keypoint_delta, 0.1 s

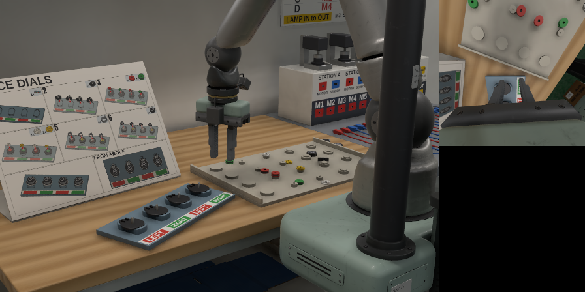R 6 412 1283, -1 100 0, 88 1 -47, 31. Base. Camera 507, 0 29 96, 100 0 0

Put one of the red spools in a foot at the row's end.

R535495522501500500501500500 B500500500
